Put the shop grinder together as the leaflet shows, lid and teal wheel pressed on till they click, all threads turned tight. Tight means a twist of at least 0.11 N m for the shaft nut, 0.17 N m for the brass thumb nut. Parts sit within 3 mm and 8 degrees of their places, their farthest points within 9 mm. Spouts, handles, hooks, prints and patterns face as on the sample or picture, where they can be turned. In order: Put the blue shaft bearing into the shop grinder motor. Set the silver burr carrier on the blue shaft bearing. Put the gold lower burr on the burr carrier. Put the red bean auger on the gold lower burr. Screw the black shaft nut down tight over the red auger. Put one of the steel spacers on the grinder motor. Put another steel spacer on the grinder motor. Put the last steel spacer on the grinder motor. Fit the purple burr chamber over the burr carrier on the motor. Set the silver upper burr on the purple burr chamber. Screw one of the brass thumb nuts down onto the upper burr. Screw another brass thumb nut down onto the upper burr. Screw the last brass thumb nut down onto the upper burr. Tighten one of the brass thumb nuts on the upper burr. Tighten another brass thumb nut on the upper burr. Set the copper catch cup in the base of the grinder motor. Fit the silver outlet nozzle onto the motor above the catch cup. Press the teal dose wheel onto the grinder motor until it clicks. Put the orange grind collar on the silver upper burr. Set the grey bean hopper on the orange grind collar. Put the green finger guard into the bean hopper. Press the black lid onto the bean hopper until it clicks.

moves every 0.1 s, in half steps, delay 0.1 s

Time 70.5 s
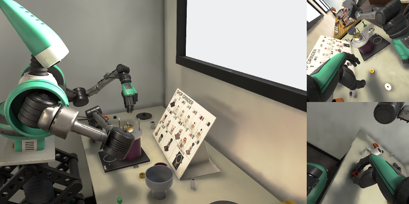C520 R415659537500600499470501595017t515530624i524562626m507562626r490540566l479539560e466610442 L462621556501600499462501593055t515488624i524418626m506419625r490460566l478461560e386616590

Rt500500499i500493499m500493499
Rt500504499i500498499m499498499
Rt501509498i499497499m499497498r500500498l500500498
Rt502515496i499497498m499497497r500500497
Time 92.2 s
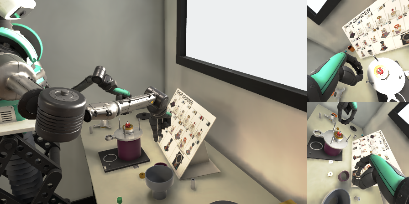C520 R501613457499600500515500599029t515525625i523570626m506569626r490540566l479539560e450549368 L464608514500600501420500440014t515469625i525442626m507439625r490457556l478458551e373598533

L518502436e533496471
L512508458
L507508477
L503504490498500499500
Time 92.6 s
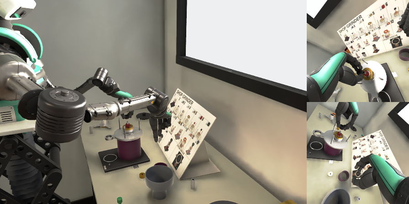C520 R501613457499600500515500599029t515525625i523570626m506569626r490540566l479539560e450549368 L467609502499600501420500440014t516469625i525441626m507439625r490457556l478458551e381596528

hold
hold
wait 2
L500502500
L502508501
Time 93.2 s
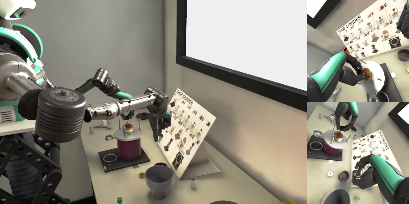C520 R501613457499600500515500599029t515525625i523570626m506569626r490540566l479539560e450549368 L468609501500600500420500440014t516469625i525441626m507439625r490457556l478458551e381596528

L502512501t501488497i497509497
L502512501
L500510500
L500510500
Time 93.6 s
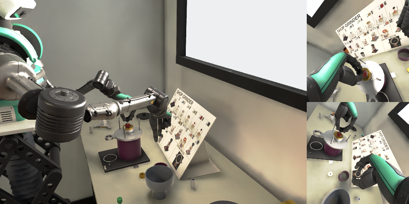C520 R501613457499600500515500599029t515525625i523570626m506569626r490540566l479539560e450549368 L468611502500600500420500440014t515470625i524441626m507439625r490457556l478458551e381596528

L498512499
L500512500
L500512500
hold
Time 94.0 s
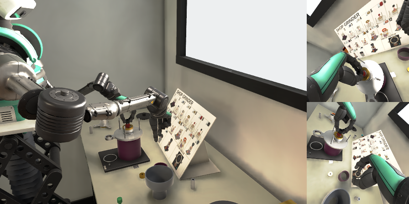C520 R501613457499600500515500599029t515525625i523570626m506569626r490540566l479539560e450549368 L468614501500600500420500440014t514470625i523441626m507439625r490457556l478458551e380597528

hold
L498504499500540500500e487492546
L498504499500582500500
L497504500500604500500
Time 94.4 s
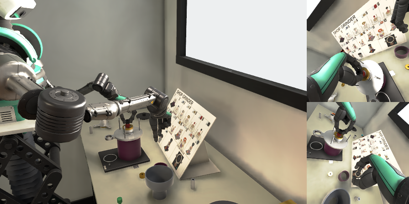C520 R501613457499600500514500599029t515525625i523570626m506569626r490540566l479539560e450549368 L468614501500600500411500454014t514469625i523442626m506439625r490457556l478458551e379596530

L497504500500606500500e480470588
L498504499500606500500
L498504499500604500500
L497504500499604502500
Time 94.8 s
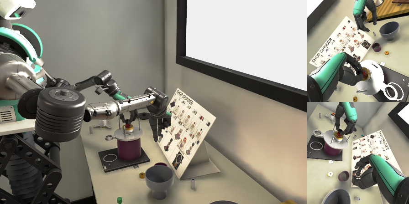C520 R501613457499600500515500599029t515525625i523570626m506569626r490540566l479539560e450549368 L468614501500600501403500525014t515470625i523442626m506439625r490457556l478458551e375591548

L497504500497606500500
L497504500497606500500
L498502499497600500500
L500502500497566500500
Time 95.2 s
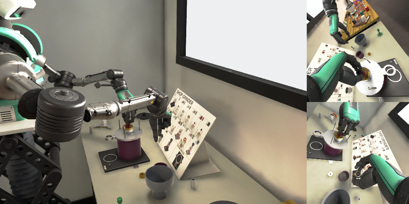C520 R501613457499600500515500599029t515525625i523570626m506569626r490540566l479539560e450549368 L468614501501600501445500583014t515470625i523442626m506439625r490457556l478458551e381582557

hold
L498502499500506500500m500501500
hold
Lt501491498i499507498
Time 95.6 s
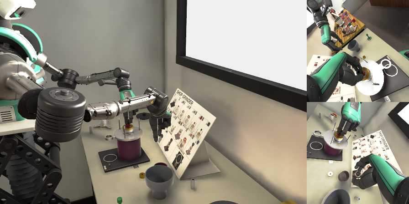C520 R501613457499600500514500599029t515525625i523570626m506569626r490540566l479539560e450549368 L468614501501600500462500593014t515470625i523442626m506439625r490457556l478458551e386579556

Lt501497499i500502499
L498504499500502500500t500501500i500499500m500500499
L498504499500504500500t500501500m500499500
L500502500500500500500t500502500i499498500m500498500
L500498500500476500500t500502500i500497500m500497500
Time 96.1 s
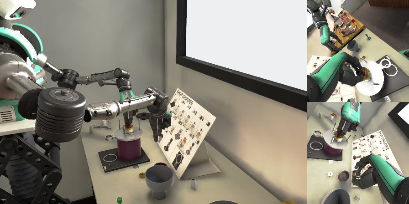C520 R501613457499600500515500599029t515525625i523570626m506569626r490540566l479539560e450549368 L468615501500600500464500593017t515472625i523441626m506439625r490457556l478458551e386579556

L500496503500452500500t500504500i500493500m500495500r500501501l500501501
L499498502500438500500t500502500r500502504e462522501
L500498497500440500500t500500499l500501504
L500498479500460500500r500501507l500501504
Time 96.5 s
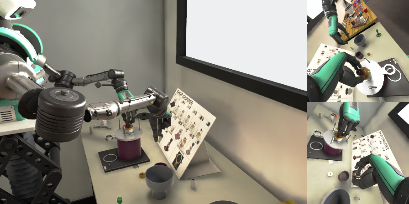C520 R501613457499600500514500599029t515525625i523570626m506569626r490540566l479539560e450549368 L468614501500600500435500576026t515475625i523434626m506434625r490459558l478459552e381582557

L503498466l501501506
L510500479t500499500r500500504
L519498508r500500502l501501504
L525498526t499496500r500500502l500500502
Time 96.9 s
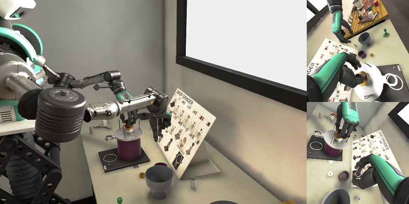C520 R501613457499600500515500599029t515525625i523570626m506569626r490540566l479539560e450549368 L469614497500600500427500568029t517477625i523433626m506433625r490459564l479461558e381584554

L525500532t495494499
L504500538t491492499
L479500540t492489498
L466502518t498495499
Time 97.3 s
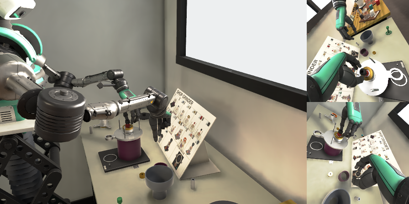C520 R501613457499600500514500599029t515525625i523570626m506569626r490540566l479539560e450549368 L470614504500600500427500568025t514473624i523433626m506433625r490459566l479461559e381583556

L467500493t501501500
L468500475
L472500471i500508498
L496502462t501501500i500507498
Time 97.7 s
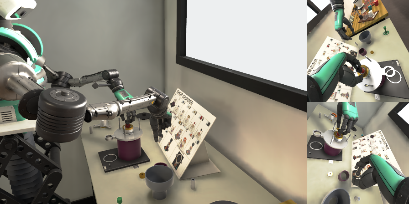C520 R501613457499600500515500599029t515525625i523570626m506569626r490540566l479539560e450549368 L465614503501600500427501568028t514472624i524431626m506428626r490459566l479461559e376583558

L523502461i500502499m500507498
L536500483i500499500m500504499
L531500510i500498501m500501500
L528498526
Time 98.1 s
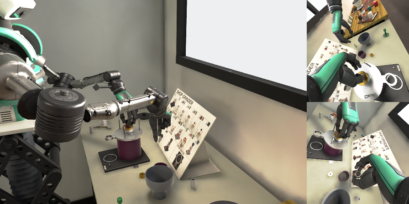C520 R501613457499600500514500599029t515525625i523570626m506569626r490540566l479539560e450549368 L469614497500600500427500568025t518475624i524434625m506434625r490459566l479461559e380584554

L525500532m500499501
L506500539t490495499
L479500540t490491499
L466500518t496495500
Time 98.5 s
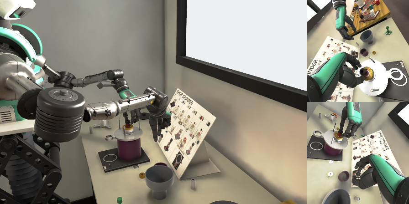C520 R501613457499600500514500599029t515525625i523570626m506569626r490540566l479539560e450549368 L471614504500600500427500568026t515474624i524433626m506433626r490459566l479461559e381583556

L465500491t501499500
L467500474t502501500i500506499
L472500471i500508498
L497502463t501501500i500507498m501504498
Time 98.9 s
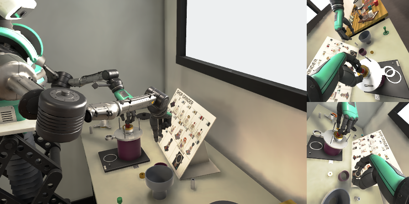C520 R501613457499600500515500599029t515525625i523570626m506569626r490540566l479539560e450549368 L465614502501600500427501568028t514472624i524432626m506428627r490459566l479461559e376583558

L524502463i500501499m501507497
L536500483i500498500
L531500510i500498501m500501500
L528498526m500499501
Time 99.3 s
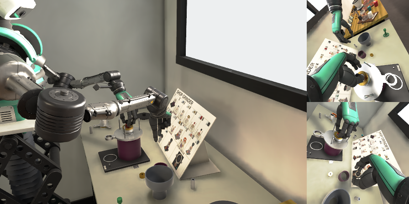C520 R501613457499600500514500599029t515525625i523570626m506569626r490540566l479539560e450549368 L469614497500600500427500568026t518475625i524434625m507434624r490459566l479461559e380584554

L525498532
L504500538t491494499
L479500540t491491498
L466502518t497495499
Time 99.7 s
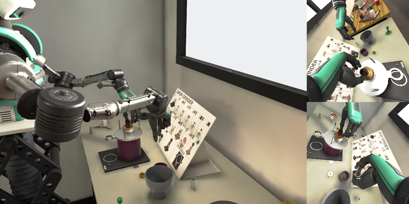C520 R501613457499600500514500599029t515525625i523570626m506569626r490540566l479539560e450549368 L470614504500600500427500568026t515474624i524434625m507433625r490459566l479461559e381583556

L465500491t501500500
L467500474
L474500472i499507499
L497502463i499506499m500505499
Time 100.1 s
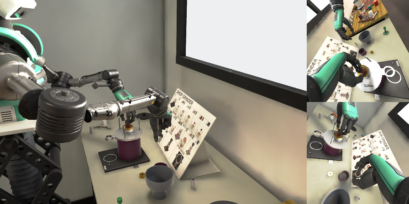C520 R501613457499600500515500599029t515525625i523570626m506569626r490540566l479539560e450549368 L465614502501600500427501568028t515473624i524432626m506427627r490459566l479461559e376583558

L524500463i500501499m500507498
L536498483i500499500
L531500510m500501500
L526500525m500499500
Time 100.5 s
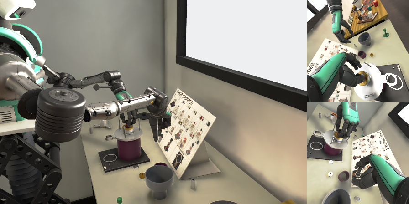C520 R501613457499600500514500599029t515525625i523570626m506569626r490540566l479539560e450549368 L469614497500600500427500568026t518475625i524434625m506434625r490459566l479461559e381584554

L525500532
L506500539t491494499
L479500540t491491498
L464502517t497495499
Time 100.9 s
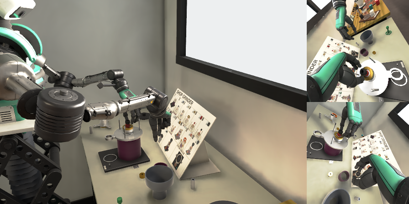C520 R501613457499600500514500599029t515525625i523570626m506569626r490540566l479539560e450549368 L471614504500600500427500568026t515474624i524433625m506433625r490459566l479461559e381583556

L465500491t501500500
L467500474i500505499
L472500471i500508499
L497502463m500505499
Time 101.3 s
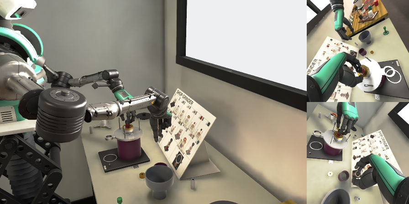C520 R501613457499600500515500599029t515525625i523570626m506569626r490540566l479539560e450549368 L465614502501600500427501568028t514473624i524431626m506427626r490459566l479461559e376583558

L524502463i500501500m500507499
L536498483
L531498510
L528500526i500499500m500499500
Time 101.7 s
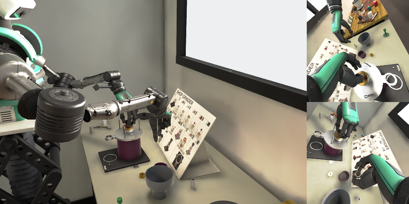C520 R501613457499600500514500599029t515525625i523570626m506569626r490540566l479539560e450549368 L469614497500600500427500568026t518475625i524434625m506434625r490459566l479461559e380584554

L526500531m500499500
L504500538t491494499
L479500540t491490499
L465502520t497495499
